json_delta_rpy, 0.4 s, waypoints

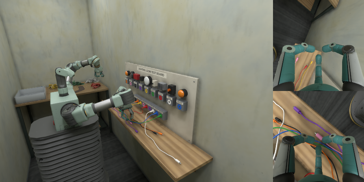R 463 -184 37, 4 -46 -89, -7 89 -46, 23, tips 0 -20 133, 17 10 133, -16 10 133. L 435 484 283, 29 51 -81, 40 71 58, 22, tips 0 19 133, 16 -10 133, -17 -9 133. Base. Camera 4 -1182 640, 44 84 -31, 88 -48 -4

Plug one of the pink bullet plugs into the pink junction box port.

{"right": {"position": {"x": -1.2, "y": -26.3, "z": -25.6}, "rotation": {"roll": 8.0, "pitch": 0.8, "yaw": -3.0}, "thumb": {"thumb_x": 0.0, "thumb_y": -0.1, "thumb_z": 0.1}, "index": {"index_x": 0.0, "index_y": -0.1, "index_z": 0.1}, "middle": {"middle_x": -0.2, "middle_y": 0.0, "middle_z": 0.0}}, "left": {"position": {"x": -0.1, "y": -0.3, "z": 0.1}, "thumb": {"thumb_x": 0.0, "thumb_y": -0.1, "thumb_z": 0.0}, "index": {"index_x": -0.1, "index_y": 0.0, "index_z": 0.1}, "middle": {"middle_x": 0.2, "middle_y": -0.4, "middle_z": 0.1}}, "base": {"forward": 0.1, "left": 0.0, "turn_left": 0.0}}
